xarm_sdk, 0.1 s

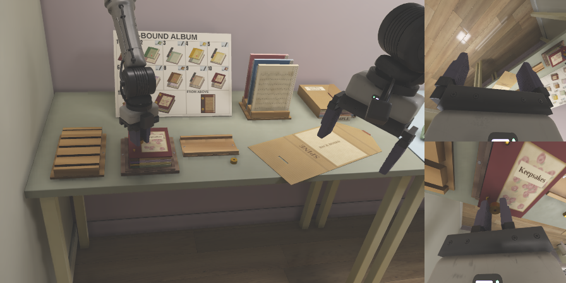R 279 -365 96, 0 0 -100, -93 36 0, 20. L 473 182 389, 9 -14 -99, -24 -96 12, 94. Base. Camera 1021 177 693, -77 -33 -54, -45 89 9
right.set_servo_cartesian([278.8, -365.1, 95.8, -179.9, 0.0, -111.1])
right.set_gripper_position(177)
left.set_servo_cartesian([472.8, 182.5, 389.2, 173.2, -6.9, -12.9])
left.set_gripper_position(850)
base.move(0.0, 0.0, 0.0)

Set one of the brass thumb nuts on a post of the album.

right.set_servo_cartesian([292.2, -373.3, 84.8, -179.9, -0.5, -111.6])
right.set_gripper_position(142)
left.set_servo_cartesian([472.7, 182.7, 389.2, 173.2, -6.9, -12.9])
